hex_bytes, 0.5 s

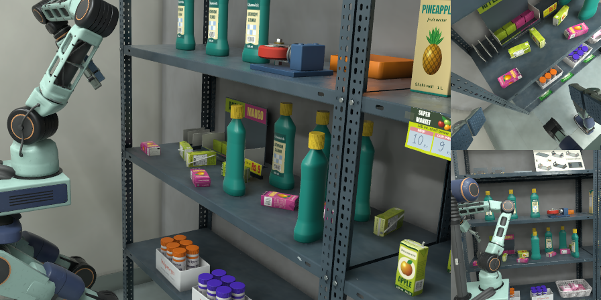R -399 278 1860, 57 82 8, 13 1 -99, 138. Base. Camera 532, 1 25 97, 100 -3 0

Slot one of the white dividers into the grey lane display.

6AC8069D3800800800000800800800
